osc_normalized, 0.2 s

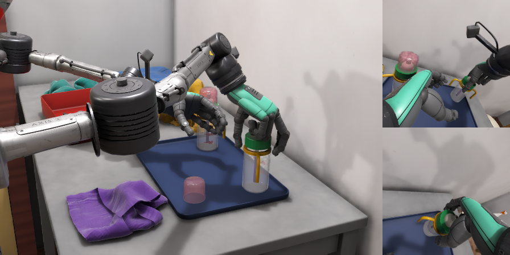R 706 -35 106, -1 0 -100, 75 -66 -1, 65, tips 15 6 125, 24 87 126, 7 86 126, -9 40 62, -21 39 56. L 638 79 114, 16 -88 -44, -98 -18 0, 73, tips 15 -2 124, 21 -91 126, 4 -91 125, -12 -91 122, -28 -92 108. Base. Camera 217 -855 530, 35 86 -38, 93 -38 1

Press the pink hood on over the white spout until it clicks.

[-0.016, -0.020, 0.165, -0.001, 0.002, 0.009, -0.46, 0.000, 0.000, 0.000, 0.000, 0.000, 0.000, 0.000, 0.000, 0.000, 0.000, 0.000, 0.006, 0.000, 0.000, 0.000, -0.078, 0.043, -0.045, 0.000, 0.000, 0.000, -0.53, 0.000, 0.000, 0.000, 0.000, 0.000, 0.000, 0.000, 0.000, 0.000, 0.000, 0.000, 0.000, 0.000, 0.000, 0.000, 0.000, 0.000, 0.000]
